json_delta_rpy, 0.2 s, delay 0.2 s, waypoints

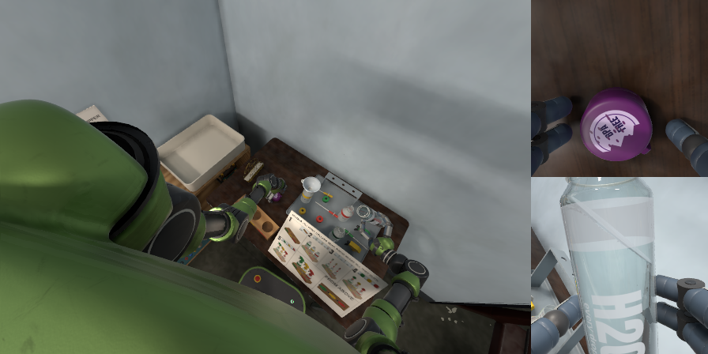R 568 -219 233, 85 53 2, 37 -61 70, 49, tips 0 -34 145, 12 32 146, -12 32 146. L 551 225 21, -1 0 -100, 90 -43 -1, 72, tips 0 45 146, 12 -44 147, -12 -44 147. Base. Camera 93 33 1043, 45 26 -86, 50 -87 0

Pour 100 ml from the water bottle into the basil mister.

{"right": {"position": {"x": 2.2, "y": 58.7, "z": 1.0}, "rotation": {"roll": 0.9, "pitch": 16.1, "yaw": 1.0}, "grip": 0.27, "thumb": {"thumb_x": 0.0, "thumb_y": 28.0, "thumb_z": -7.9}, "index": {"index_x": 0.0, "index_y": -21.1, "index_z": -5.6}, "middle": {"middle_x": 0.0, "middle_y": -22.8, "middle_z": -5.9}}, "left": {"position": {"x": 0.2, "y": -0.6, "z": 35.3}, "rotation": {"roll": -3.9, "pitch": 0.1, "yaw": 3.5}, "grip": 0.81, "thumb": {"thumb_x": 0.0, "thumb_y": 15.5, "thumb_z": -0.1}, "index": {"index_x": 0.0, "index_y": -16.0, "index_z": 0.0}, "middle": {"middle_x": 0.0, "middle_y": -16.2, "middle_z": 0.0}}}
